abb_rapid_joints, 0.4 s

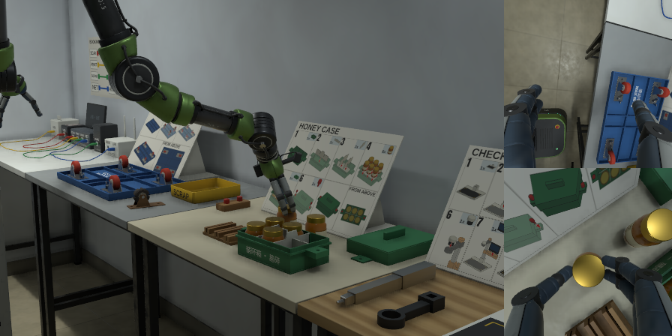R joints 19 15 58 44 -52 76, 606 -349 77, 28 -20 -94, -55 -83 1, 41, tips 0 -29 146, 12 28 147, -12 29 147. L joints 76 10 92 46 -81 102, 301 691 249, 17 17 -97, 99 -2 17, 126, tips 0 75 145, 12 -74 147, -12 -74 147. Torso joints 788. Base. Camera -557 -1558 507, 64 74 -19, 76 -65 0
T_ROB_R: MoveAbsJ [18.8,14.7,57.7,44.1,-51.9,75.6], vmax, fine, tool0;
T_ROB_R: g_MoveTo 40.5;
T_ROB_R: Set_thumb [0.0,-29.4,145.7];
T_ROB_R: Set_index [11.5,27.8,146.9];
T_ROB_R: Set_middle [-11.5,28.6,147.2];
T_ROB_L: MoveAbsJ [75.5,10.3,92.0,46.1,-80.5,101.7], vmax, fine, tool0;
T_ROB_L: g_MoveTo 126.1;
T_ROB_L: Set_thumb [0.0,75.2,145.4];
T_ROB_L: Set_index [11.5,-74.1,146.5];
T_ROB_L: Set_middle [-11.5,-74.1,146.5];
Set_torso [788.2];
Set_base [0.0,0.0,0.0];

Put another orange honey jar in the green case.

T_ROB_R: MoveAbsJ [19.3,12.8,64.2,42.0,-55.6,79.0], vmax, fine, tool0;
T_ROB_R: g_MoveTo 22.7;
T_ROB_R: Set_thumb [0.0,3.6,131.7];
T_ROB_R: Set_index [11.5,2.4,137.5];
T_ROB_R: Set_middle [-11.5,1.0,137.7];
T_ROB_L: MoveAbsJ [75.6,10.3,92.0,46.1,-80.6,101.6], vmax, fine, tool0;
